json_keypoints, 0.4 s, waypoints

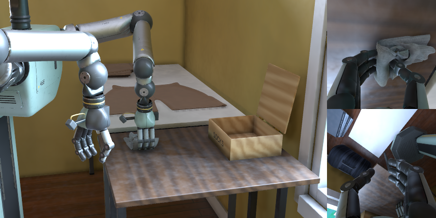R 377 -290 173, -3 1 -100, -91 42 3, 31, tips 0 -25 145, 23 24 147, 0 24 146, -23 24 146. L 433 166 25, -5 13 -99, -33 93 14, 29, tips 0 29 144, 23 -18 146, 0 -18 146, -23 -18 146. Base. Camera 723 -1385 677, -13 94 -31, 99 14 0
{"right": {"points": [380.4, -291.9, 293.2, 400.3, -301.1, 172.4, 353.7, -279.5, 174.1], "thumb": [0.0, -25.4, 144.8], "index": [23.0, 23.9, 146.5], "middle": [0.0, 23.7, 146.4], "ring": [-23.0, 23.5, 146.4]}, "left": {"points": [438.9, 149.7, 143.8, 424.9, 188.5, 28.5, 441.3, 142.6, 21.6], "thumb": [0.0, 28.9, 143.7], "index": [23.0, -18.4, 146.1], "middle": [0.0, -18.0, 146.4], "ring": [-23.0, -18.4, 146.4]}, "base": [0.0, 0.0, 0.000]}

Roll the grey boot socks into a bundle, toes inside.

{"right": {"points": [380.7, -291.3, 293.5, 400.6, -300.6, 172.7, 353.9, -279.0, 174.3], "thumb": [0.0, -25.5, 144.7], "index": [23.0, 24.4, 146.5], "middle": [0.0, 23.8, 146.4], "ring": [-23.0, 23.6, 146.3]}, "left": {"points": [437.0, 157.1, 139.6, 427.4, 183.6, 22.3, 435.9, 159.9, 19.0], "thumb": [0.0, 16.3, 141.4], "index": [23.0, -14.0, 144.5], "middle": [0.0, -13.2, 144.7], "ring": [-23.0, -13.6, 144.9]}}
